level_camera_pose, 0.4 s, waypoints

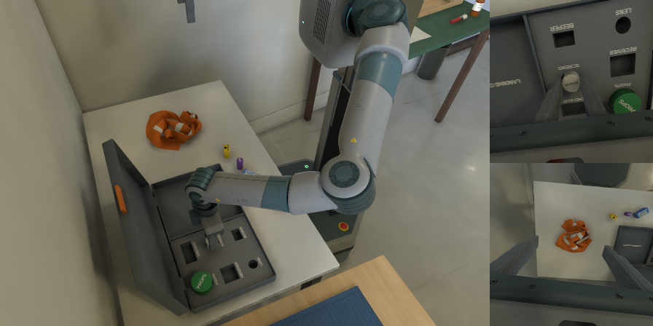R -184 542 1139, 0 100 0, 33 0 -94, 128. L -93 951 544, 1 100 1, 38 0 -92, 34. Base. Camera 1005, 0 75 66, 100 -1 0
R454635535500600500533500406128 L477738386501600501538500408034 B500500500

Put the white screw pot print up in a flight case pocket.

R454636535 L475739386500600500539500408000
